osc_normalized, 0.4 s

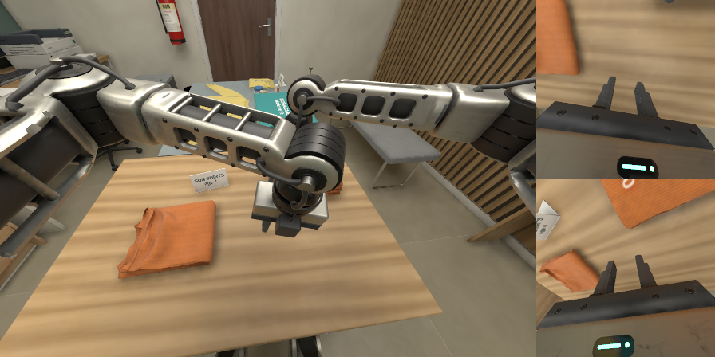R 429 -29 123, -10 19 -98, -10 -98 -18, 34. L 303 -17 121, 14 16 -98, -8 -98 -17, 35. Base. Head 0 46. Camera 121 0 451, 70 0 -72, 0 -100 0

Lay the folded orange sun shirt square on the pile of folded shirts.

[0.000, 0.006, 0.000, 0.000, 0.000, 0.000, 0.37, 0.000, 0.000, 0.000, 0.000, 0.000, 0.000, 0.37, 0.000, 0.000, 0.299, 0.000, 0.000]
